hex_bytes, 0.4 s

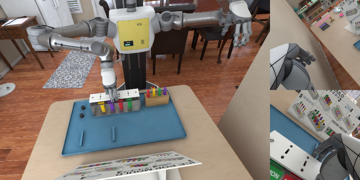R -144 549 558, -2 100 -1, 12 0 -99, 50, tips 13 15 134, 26 82 135, 7 82 135, -11 47 60. L 420 317 664, 0 100 0, -12 0 99, 104, tips 9 10 133, 25 -112 135, 7 -113 135, -11 -113 131. Base. Camera 1403, -4 68 73, 100 6 0

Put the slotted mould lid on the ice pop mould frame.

8057FD87A800800800A8D7F37F2800800800800800800800800800800800800800800800800000800800800800800800800800800800800800800800800
